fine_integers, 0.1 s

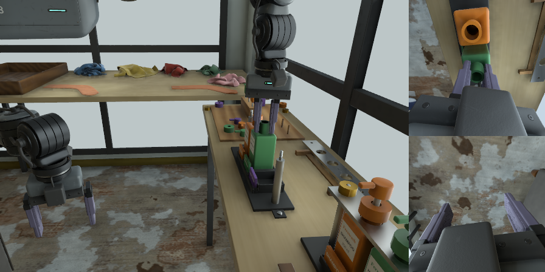R 391 24 750, 0 0 -100, 0 -100 0, 94. L 435 478 929, 0 0 -100, 55 83 0, 23. Base. Camera 938 128 1163, -85 34 -40, 37 93 1
39099,2376,75046,31415,3,-1,9400,43496,47795,92863,9062,30073,48,2347,0,0,0

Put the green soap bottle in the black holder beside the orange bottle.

39099,2378,75073,31413,12,-4,9400,43431,47876,92268,9066,30072,63,1462,4,-5,0
